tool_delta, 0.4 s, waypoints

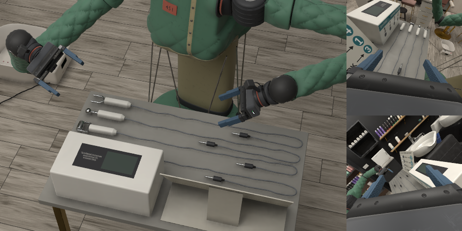R -331 1265 1241, 79 12 -61, -59 42 -69, 110. L 152 1410 1230, -86 51 3, 7 5 100, 110. Camera 1595, 0 76 65, 100 1 0

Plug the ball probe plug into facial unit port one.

R500500500500500500500 L467505492504503490500
